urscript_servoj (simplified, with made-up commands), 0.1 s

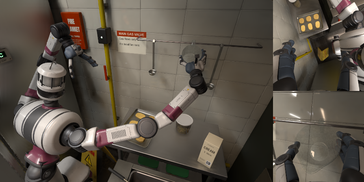R joints 142 63 117 39 140 51 -160, 769 -619 1335, 89 34 29, 30 -94 18, 101, tips 0 -62 145, 23 57 147, 0 57 147, -23 55 147. L joints 165 5 123 72 126 105 -103, 431 -82 1275, 5 -42 -91, -95 25 -17, 126, tips 0 76 145, 23 -74 147, 0 -74 147, -23 -74 147. Torso joints 48. Camera -121 -729 1630, 74 40 -54, 47 -88 -1
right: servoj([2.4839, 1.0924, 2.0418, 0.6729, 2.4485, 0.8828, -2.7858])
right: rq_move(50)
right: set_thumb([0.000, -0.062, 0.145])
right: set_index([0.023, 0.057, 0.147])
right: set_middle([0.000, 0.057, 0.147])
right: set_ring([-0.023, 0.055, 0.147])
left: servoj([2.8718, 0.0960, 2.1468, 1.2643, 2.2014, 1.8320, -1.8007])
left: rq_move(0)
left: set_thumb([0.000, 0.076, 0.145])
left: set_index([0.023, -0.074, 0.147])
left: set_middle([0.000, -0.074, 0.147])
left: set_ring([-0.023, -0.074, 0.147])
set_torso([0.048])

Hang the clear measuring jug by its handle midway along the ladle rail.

right: servoj([2.4650, 1.1078, 2.0456, 0.7044, 2.4577, 0.8660, -2.7838])
right: rq_move(80)
right: set_thumb([0.000, -0.043, 0.147])
right: set_index([0.023, 0.046, 0.148])
right: set_middle([0.000, 0.046, 0.148])
right: set_ring([-0.023, 0.044, 0.148])
left: servoj([2.8713, 0.0963, 2.1468, 1.2652, 2.2016, 1.8317, -1.8002])
